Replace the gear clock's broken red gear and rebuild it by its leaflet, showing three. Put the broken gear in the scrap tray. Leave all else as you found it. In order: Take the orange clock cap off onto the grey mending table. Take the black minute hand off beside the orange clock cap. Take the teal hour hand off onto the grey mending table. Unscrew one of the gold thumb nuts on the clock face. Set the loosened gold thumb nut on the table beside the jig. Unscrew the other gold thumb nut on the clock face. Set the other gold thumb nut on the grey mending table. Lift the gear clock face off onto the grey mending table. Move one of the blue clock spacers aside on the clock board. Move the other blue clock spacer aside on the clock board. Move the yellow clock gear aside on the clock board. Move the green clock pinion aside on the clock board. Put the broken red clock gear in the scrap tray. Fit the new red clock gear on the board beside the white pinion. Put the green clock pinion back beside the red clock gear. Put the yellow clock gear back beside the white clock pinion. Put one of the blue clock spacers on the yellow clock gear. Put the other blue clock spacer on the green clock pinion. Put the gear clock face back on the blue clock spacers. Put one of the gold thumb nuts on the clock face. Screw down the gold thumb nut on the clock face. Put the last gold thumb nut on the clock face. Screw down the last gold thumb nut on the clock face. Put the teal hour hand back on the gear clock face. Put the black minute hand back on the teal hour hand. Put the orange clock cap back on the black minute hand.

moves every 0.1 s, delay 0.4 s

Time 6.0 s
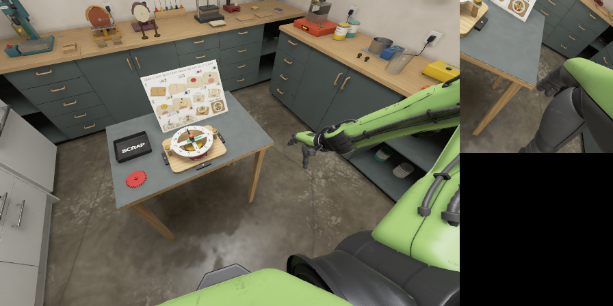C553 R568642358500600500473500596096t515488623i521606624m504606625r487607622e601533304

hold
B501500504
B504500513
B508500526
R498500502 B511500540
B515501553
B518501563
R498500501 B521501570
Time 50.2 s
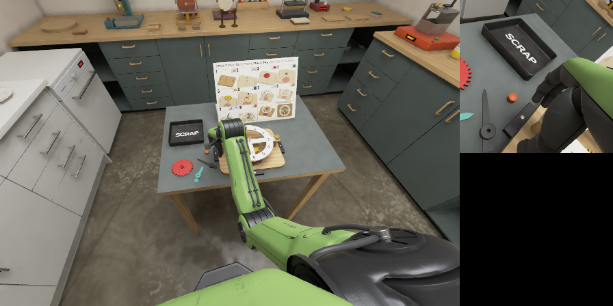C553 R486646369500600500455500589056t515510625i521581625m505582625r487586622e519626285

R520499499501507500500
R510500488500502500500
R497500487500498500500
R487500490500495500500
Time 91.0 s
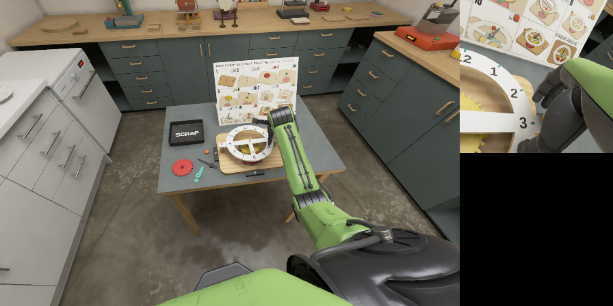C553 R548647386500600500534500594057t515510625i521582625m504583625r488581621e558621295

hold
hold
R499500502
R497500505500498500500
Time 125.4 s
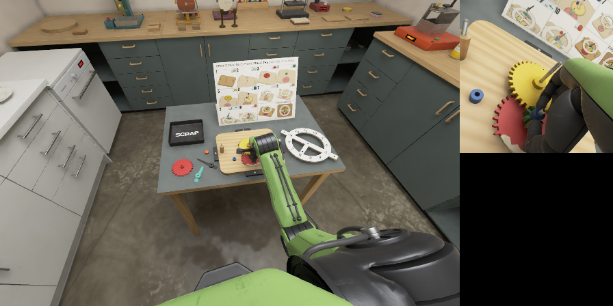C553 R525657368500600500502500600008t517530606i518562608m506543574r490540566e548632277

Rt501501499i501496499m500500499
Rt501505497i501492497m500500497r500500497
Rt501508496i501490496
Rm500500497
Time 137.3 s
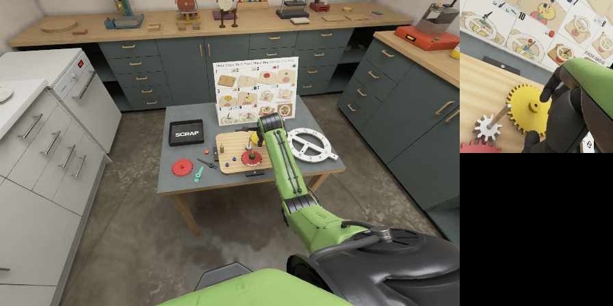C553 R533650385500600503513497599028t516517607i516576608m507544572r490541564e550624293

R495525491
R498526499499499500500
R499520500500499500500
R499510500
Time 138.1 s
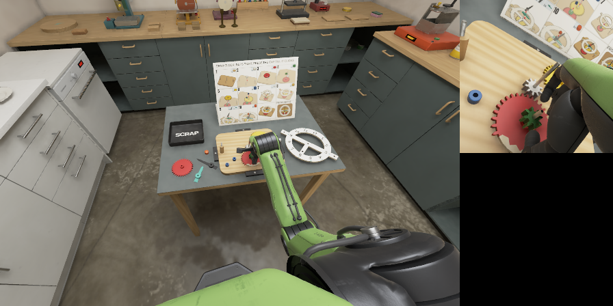C553 R525657368500600500502500600028t516517606i516577608m506543574r490541566e548632277

R500503500
R500505500t501504500i501496500
R499506500t501505500i501495500
R499506499500499500500i501495500
R500504499i500495500
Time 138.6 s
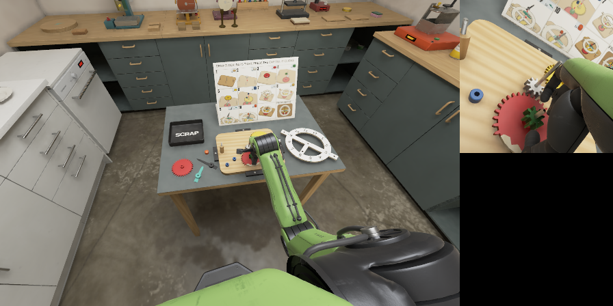C553 R525657368500600500502500600028t516517606i516577608m506543574r490541566e548632277

Rt500501500i500495500
Rt500501500i500495500
Rt499496500i500495500
Ri501495500
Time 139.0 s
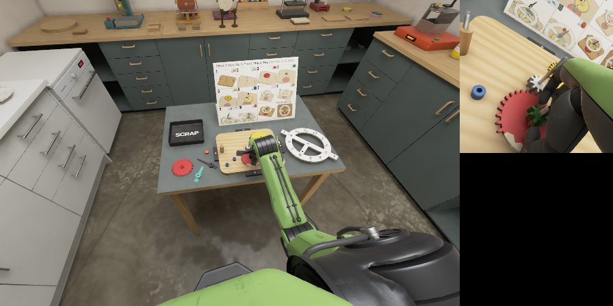C553 R525660367500600500501500600021t517522606i517572608m506543574r490541566e548632276

Rt500500499i500499500
Rt501505499i501498498r500500499
Rt501508499i501496498m500500497r500500497
Rt501508499i501493497
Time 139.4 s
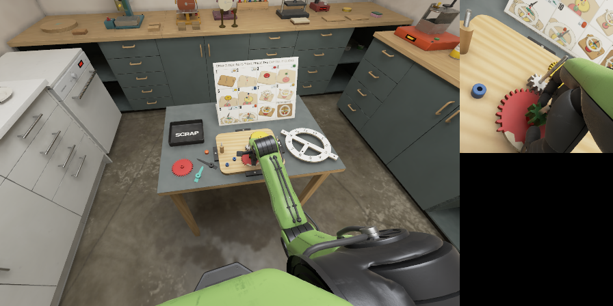C553 R525660368500600500501500600019t516521607i517566608m507543574r490541566e548632276

Rm500500497r500500497
Rt500505499i501492497m500500497r500500497
Rt500505498m500500497
Rt500505498i501491497m500500497r500500497
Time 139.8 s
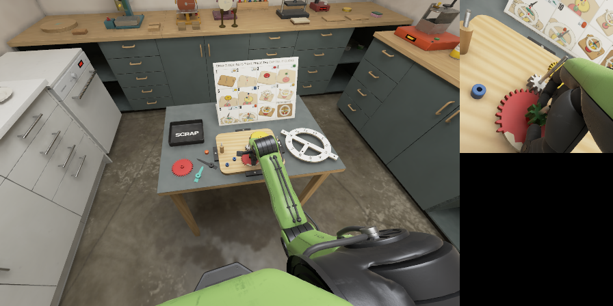C553 R525660368500600500501500600014t517526606i518565607m507543572r490541564e548632276

Rm500500497r500501497
Rt500502499i501493497m500500497
Rt500503499m500500497r500501497
Rt500504498i502491496r500501498
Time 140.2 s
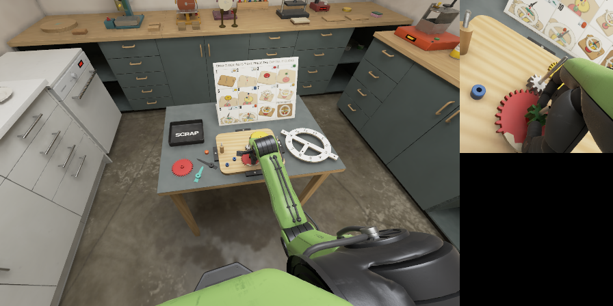C553 R525660368500600500501500600011t517528606i518565608m507543568r490541561e548632276

R500497499m500501498r500501498
R500493499500501500500r500501499
R500488500m500501499
R500485499t500503498i501492496m500501499
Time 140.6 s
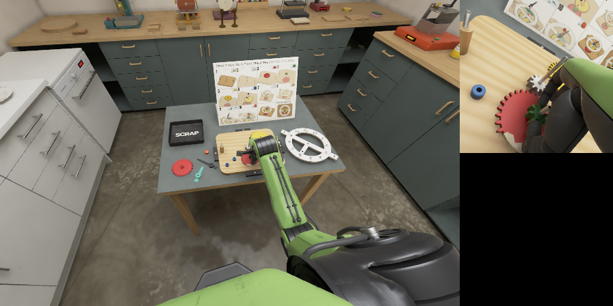C553 R525660368500600500501500600011t518529606i517565608m507543565r490542557e548632276

R499480499500501500500t499501499i500494497
R499476501t499500499
R495474505500500500500t499501499i501494497m500500501
R489478512500497500500t500500499i501495498r500500501
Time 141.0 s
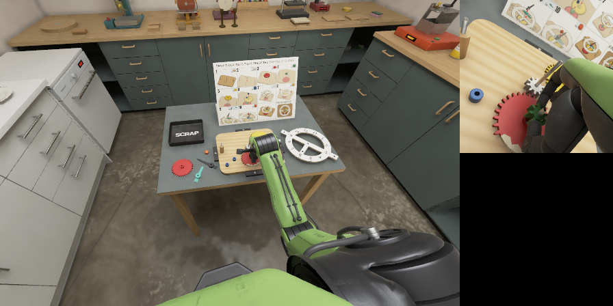C553 R525656368500600500502500600011t518529606i518565608m507544563r490543556e548632277

R479492523500494500500
R472506532500491500500m500499501r500499502
R469516535500490500500t500502499
R469520534501490500500i501495498r500500501
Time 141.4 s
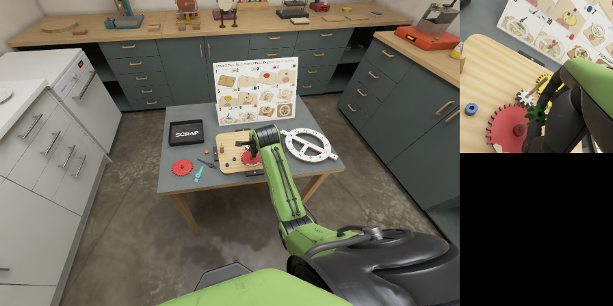C553 R524647369500600500502500600012t517528606i518564608m507545563r490543556e547630281

R470522533502491500500t499504498m500501499r500501499
R472522532502492500500i501493497
R476521527502494500500t499505497
R481520520502496501500i502491496r500500499
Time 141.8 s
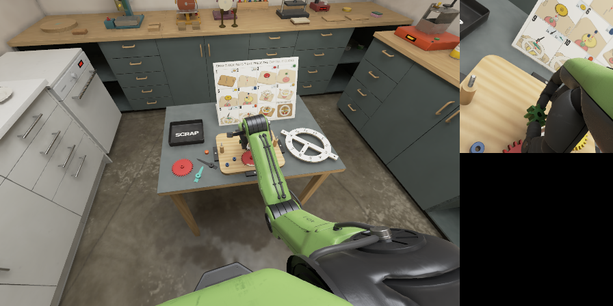C553 R513650381500600500490500599012t518528606i518564608m507544564r490542558e538626290

R490518511
R496514504
R500508500t500504498i501492496m500500499
R500503500500500500500t499501499i500495497
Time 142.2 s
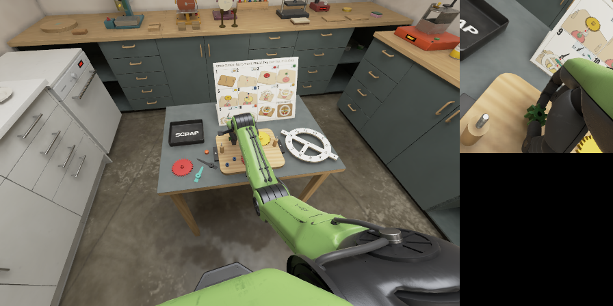C553 R502659394500600501479499598012t517528606i517564608m507545563r490543557e530619299

Rt499500499m500500501
Rr500500501
Rt500501499i501496498
Rt500501500i500499500m500500499r500499500
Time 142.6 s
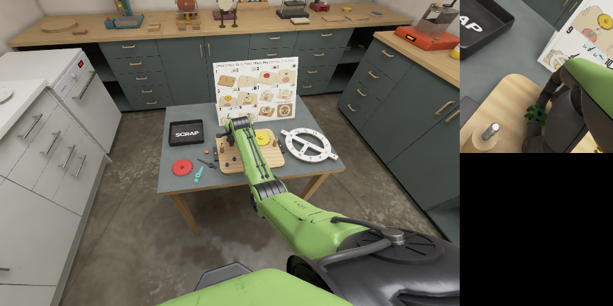C553 R500663396499600502479498598012t517528606i518564608m507545563r490543556e528617301

Rt500500501i500501500r500500499
Rt500498500i500502500
Rt500496500i500504500
Rt499495500i499505500
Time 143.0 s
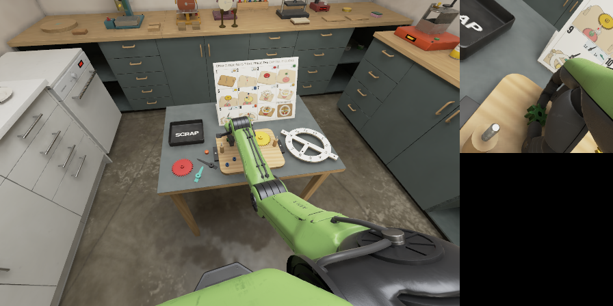C553 R500663396499600502479498598012t517528606i518564608m506545564r490543557e528617301

Rt498491501i498511500m500499505r500498505
Ri499508500m500499506r500499505
Rm500500506r500499505
Rt500499500m500500506r500499505
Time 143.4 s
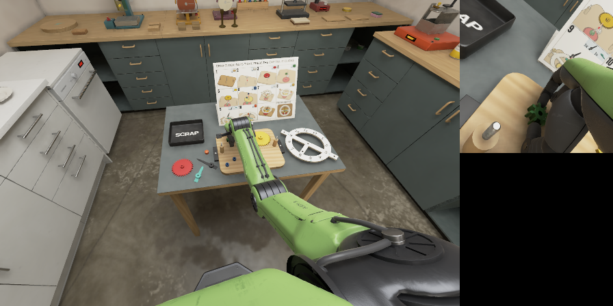C553 R500664396499600502479498598016t517525606i518567608m507545563r490543556e528617301

R500499500t501505500i500495500m500499506r500499506
R500494500t501506500r500499504
R500488499i501495500
R501480498t501502499
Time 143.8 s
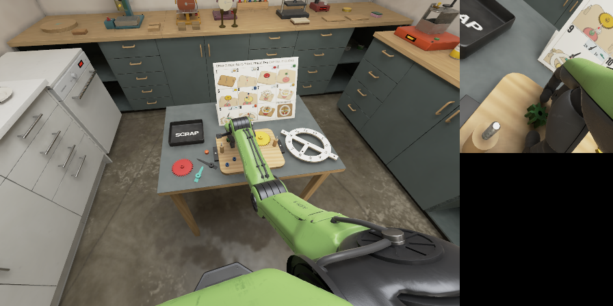C553 R500664396499600502479498598028t515517607i516576608m507544569r490541561e528617301

R505475494500501500500
R513474485500503500500i500499500
R522477476499505500500t500499500i500498499
R527478470499507500500t499502499i500496498m500500499r500500499
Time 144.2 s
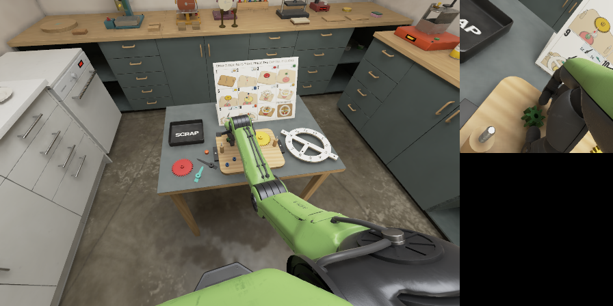C553 R500660395499600502479498598020t516523607i517571608m507543574r490540566e528617301

R529478468499508500500t500501500i500498499m500501500r501500500
R529479467498509500500i500501500
R529482467498509500500m500500501r500500501
R528494468498509500500i500502501
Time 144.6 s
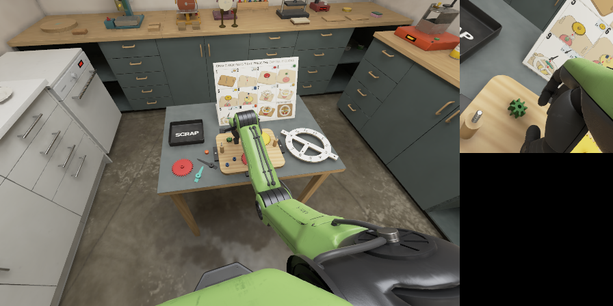C553 R507650388500600502484498599019t517523606i517569607m507543574r490540566e531621297

R526508471499509500500
R519521480
R510528490
R503531496
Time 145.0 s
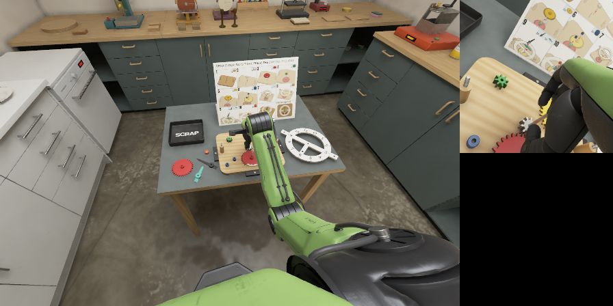C553 R518642375500600501496499600018t517524606i517569607m507544574r490540566e540627289

R501530499499499500500
R500524500500498500500
R500517500
R500509500
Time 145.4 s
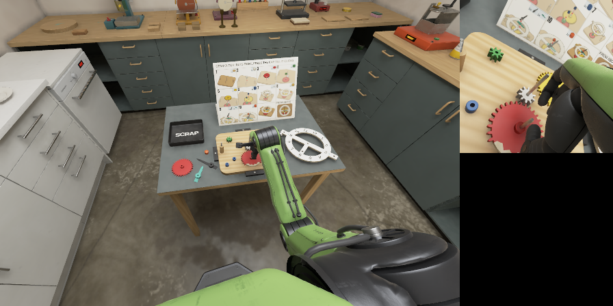C553 R525651368499600501503499600018t517524606i517570608m507543575r490540566e547631280

R500503500500500500500
hold
hold
R500501500
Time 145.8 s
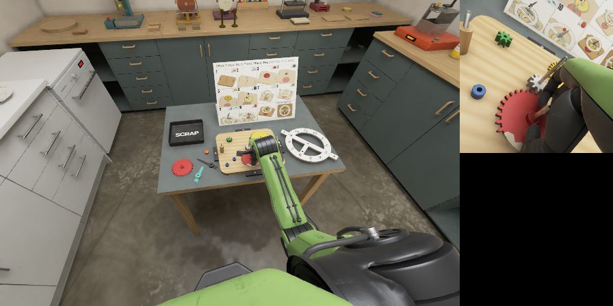C553 R525660368500600500501500600018t517524606i517570608m507543575r490540566e548632276

R500503500t500504500i500496500
R500506500t500505500i500495500
R500506500i500495500
Ri500495500
Ri500495500
R499500500t500502500i500495500
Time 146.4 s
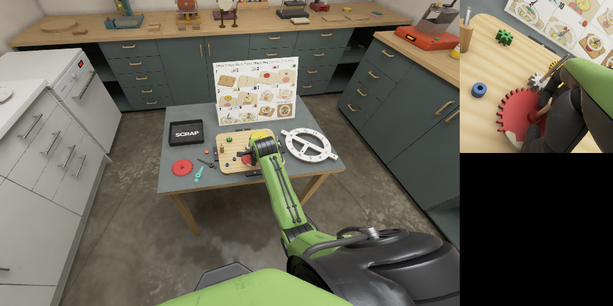C553 R525661368500600500501500600017t517525606i517569608m507543575r490540566e548632276

Rt501503500i501495500
Rt500504500i500500499
Rt500504500i500501499
Rt500501500i500499499
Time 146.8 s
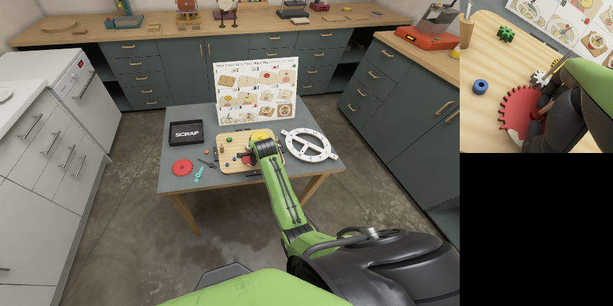C553 R525662368500600500501500600009t517529606i518563608m507543575r490540566e548632275

Rt501501499i501495499m500500499r500500499
Rt501503498i502491497m500500497r500500497
Rt501506497i502490496
Rm500500497r500500497
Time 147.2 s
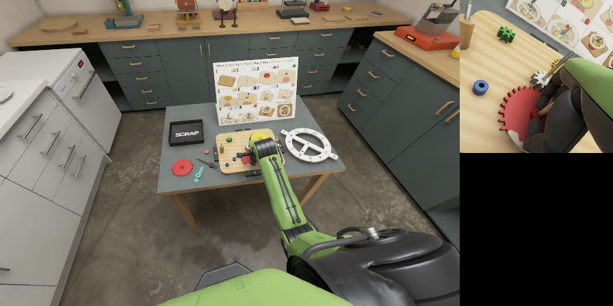C553 R525663368499600500501500600005t517532606i518562608m507543575r490540566e548632275

Rt500507497i501491496m500500497r500500497
Rm500500497
Rm500500497r500500497
R500500499m500500497r500501497
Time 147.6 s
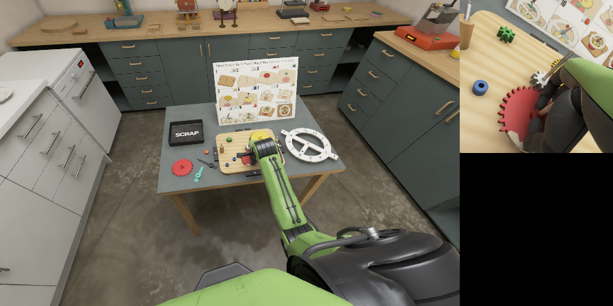C553 R525663368499600500501500600004t518533606i519560608m507543572r490540564e548632275

R500496499
R500492499m500500497r500501497
R500486500
R500480499500501500500
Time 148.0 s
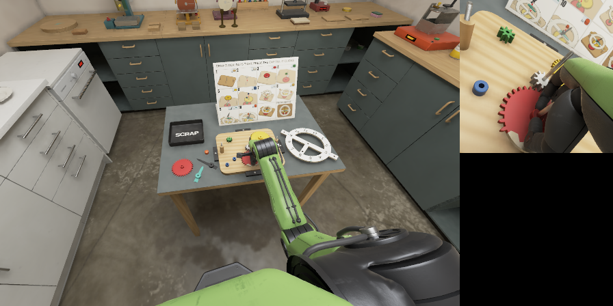C553 R525662368499600500501500600004t518533606i518560608m507543569r490540561e548632275

R500474499m500501498r500501499
R500470499500502500500
R500467500
R500467499500502500500
